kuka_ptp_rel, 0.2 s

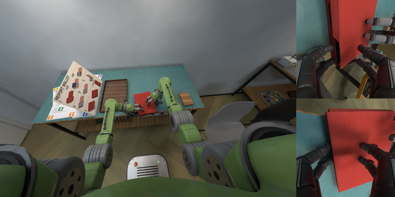R joints -3 12 47 28 58 -111 -62, 568 -79 32, -7 37 -93, -18 91 37, 60, tips 18 -38 147, 18 38 146, -18 38 147, -18 -38 146. L joints 1 -24 72 36 73 -94 121, 494 31 42, 13 -69 -71, 14 -70 70, 50, tips 18 33 147, 18 -33 146, -18 -32 146, -18 33 147. Torso joints 724. Base. Head -5 55. Camera 106 -6 780, 57 -5 -82, -9 -100 0

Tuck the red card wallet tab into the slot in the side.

R: PTP_REL {A1 -0.26, A2 0.46, A3 -0.45, A4 -0.17, A5 -0.84, A6 0.14, A7 0.07}
R: GRIP(43.4)
R: SET_thumb({thumb_x -0.1, thumb_y 1.0, thumb_z -0.5})
R: SET_index({index_x 0.0, index_y -1.0, index_z 0.0})
L: PTP_REL {A1 0.00, A2 0.08, A3 -0.05, A4 -0.06, A5 0.00, A6 0.00, A7 0.00}
L: GRIP(46.2)
